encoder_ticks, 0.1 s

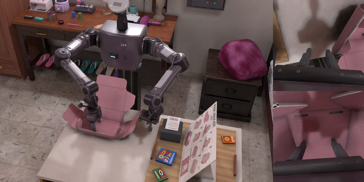R joints 93 15 -109 80 -68 9 66, 519 -29 15, 0 9 -100, -100 0 0, 70. L joints 108 43 -128 76 -77 51 -59, 472 265 84, -37 -40 -84, 15 -92 37, 40. Torso joints 726. Base. Camera 1827 581 1450, -75 -20 -63, -27 96 1
3111,2221,813,2953,1272,2146,2794,70,3274,2534,591,2911,1173,2627,1382,40,726,0,0,2048

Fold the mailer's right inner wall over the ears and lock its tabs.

3144,2245,841,2989,1240,2160,2810,78,3277,2540,593,2919,1173,2624,1385,40,725,0,0,2048
